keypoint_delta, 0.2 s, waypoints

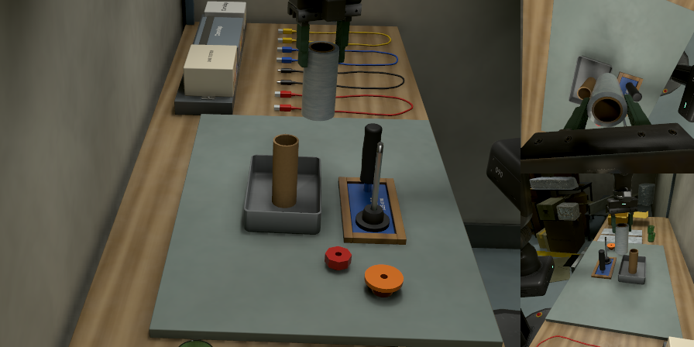R 107 477 1164, -1 100 1, 94 0 34, 56. Camera 755, 0 52 85, 100 -1 0

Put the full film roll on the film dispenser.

R528485461507500500498499497
